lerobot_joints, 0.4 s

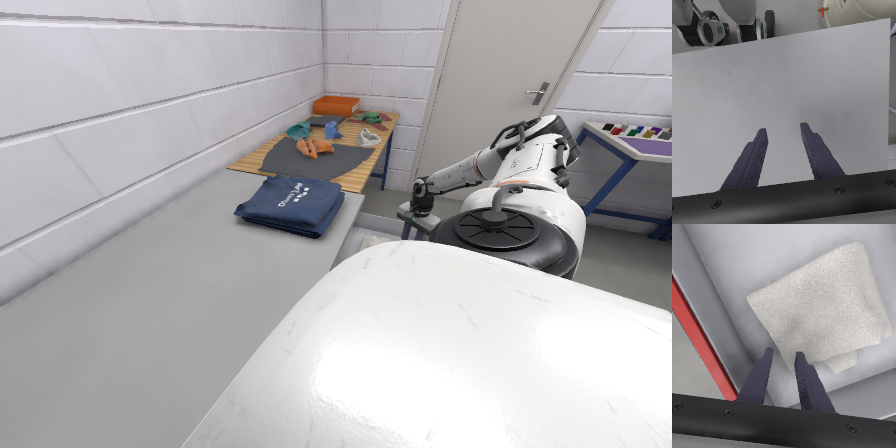R joints 71 105 -119 73 -65 48 -110, 144 -708 737, 0 1 -100, 92 -39 0, 33. L joints 113 63 -108 116 100 -87 60, 399 286 969, 0 0 -100, -14 99 0, 50. Torso joints 358. Base. Head -62 40. Camera 110 -75 1337, 36 -68 -64, -88 -47 0
{"right_j1.pos": 71.2, "right_j2.pos": 104.6, "right_j3.pos": -119.4, "right_j4.pos": 72.8, "right_j5.pos": -65.4, "right_j6.pos": 47.7, "right_j7.pos": -109.9, "right_grip.pos": 26, "left_j1.pos": 112.8, "left_j2.pos": 62.9, "left_j3.pos": -108.4, "left_j4.pos": 116.5, "left_j5.pos": 100.1, "left_j6.pos": -87.5, "left_j7.pos": 59.7, "left_grip.pos": 39, "t1.pos": 358.2, "forward.pos": 0.0, "left.pos": 0.0, "turn_left.pos": 0.0, "pan.pos": -62.0, "tilt.pos": 40.1}

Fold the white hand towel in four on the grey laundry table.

{"right_j1.pos": 70.0, "right_j2.pos": 101.1, "right_j3.pos": -119.0, "right_j4.pos": 66.4, "right_j5.pos": -60.9, "right_j6.pos": 50.3, "right_j7.pos": -98.1, "right_grip.pos": 30, "left_j1.pos": 112.8, "left_j2.pos": 62.9, "left_j3.pos": -108.4, "left_j4.pos": 116.5, "left_j5.pos": 100.1, "left_j6.pos": -87.5, "left_j7.pos": 59.7, "left_grip.pos": 39, "t1.pos": 358.2, "forward.pos": 0.0, "left.pos": 0.1, "turn_left.pos": 0.0, "pan.pos": -62.0, "tilt.pos": 40.1}
